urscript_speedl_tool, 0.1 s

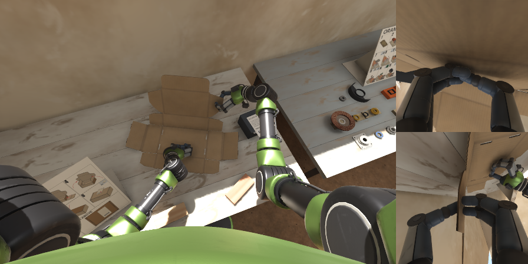R 84 759 519, -81 59 -6, -7 -19 -98, 0, tips 0 -9 129, 12 8 127, -12 7 131. L -63 897 365, 39 69 61, -91 18 37, 0, tips 0 4 127, 12 4 118, -12 -3 130. Base. Camera 902, 0 90 44, 100 0 0

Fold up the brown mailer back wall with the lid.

speedl(in_tool([0.000, 0.000, 0.000, 0.00, 0.00, 0.00]), a=5) # right
rq_move(255) # right
set_thumb([0.000, 0.000, 0.000]) # right
set_index([0.000, 0.000, 0.000]) # right
set_middle([0.000, 0.000, 0.000]) # right
speedl(in_tool([0.000, 0.000, 0.000, 0.00, 0.00, 0.00]), a=5) # left
rq_move(255) # left
set_thumb([0.000, -0.050, -0.027]) # left
set_index([0.000, 0.031, -0.009]) # left
set_middle([0.000, 0.036, -0.017]) # left
set_base([0.000, 0.000, 0.00])
